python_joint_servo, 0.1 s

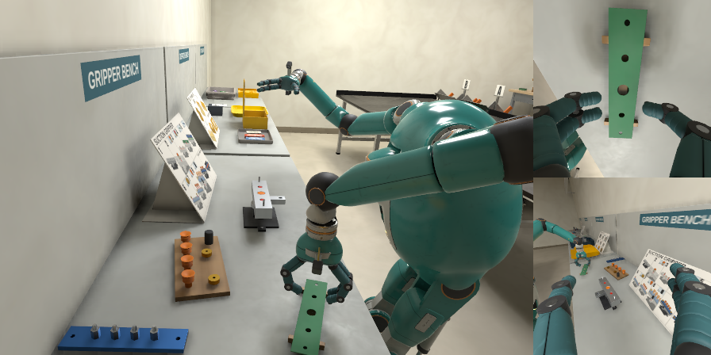R joints 53 59 9 79 -54 85 -140, 523 -285 379, 24 96 -13, 97 -24 3, 126, tips 0 -75 146, 12 74 147, -12 74 147. L joints 53 111 -61 120 -82 64 23, 320 456 53, -1 1 -100, 100 -7 -1, 50, tips 0 34 131, 12 -33 132, -12 -33 132. Torso joints 469. Base. Camera 338 1076 536, 14 -93 -35, -98 -17 5
right.servo_j([0.933, 1.026, 0.165, 1.377, -0.938, 1.485, -2.438])
right.gripper.move(0.126)
right.move_thumb(0.000, -0.075, 0.146)
right.move_index(0.012, 0.074, 0.147)
right.move_middle(-0.012, 0.074, 0.147)
left.servo_j([0.919, 1.932, -1.068, 2.101, -1.434, 1.117, 0.393])
left.gripper.move(0.050)
left.move_thumb(0.000, 0.034, 0.131)
left.move_index(0.012, -0.033, 0.132)
left.move_middle(-0.012, -0.033, 0.132)
torso.move(0.469)
base.move(0.000, 0.000, 0.000)

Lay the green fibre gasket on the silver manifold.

left.servo_j([0.884, 1.894, -1.089, 2.082, -1.485, 1.074, 0.407])
left.move_index(0.012, -0.033, 0.131)
